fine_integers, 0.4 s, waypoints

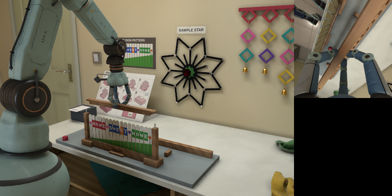R 395 33 211, 5 1 -100, 99 14 5, 20, tips 0 -22 146, 13 10 144, -12 10 144. Base. Camera -364 -849 522, 71 66 -24, 68 -73 -2
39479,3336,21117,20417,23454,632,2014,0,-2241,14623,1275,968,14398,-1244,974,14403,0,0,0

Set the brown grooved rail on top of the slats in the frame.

36635,-1923,21168,20619,23672,71,504,0,-845,14022,299,89,13729,-243,5,13718,-15,-16,-1
